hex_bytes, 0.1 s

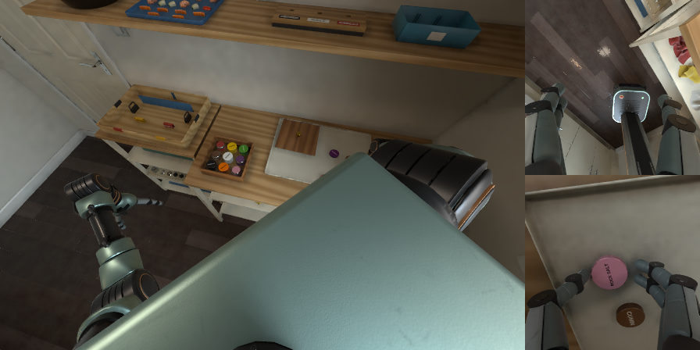R 486 803 438, 0 100 0, -95 -1 30, 61, tips 0 -40 145, 12 39 146, -12 39 146. L -480 678 197, 0 100 0, 82 0 58, 126, tips 0 75 145, 12 -74 147, -12 -74 147. Base. Camera 1684, 0 88 48, 100 0 0

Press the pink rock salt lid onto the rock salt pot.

8027ED8148008008009A3800869800800795800800792800800800800800800800000800800800800800800800800800800800800
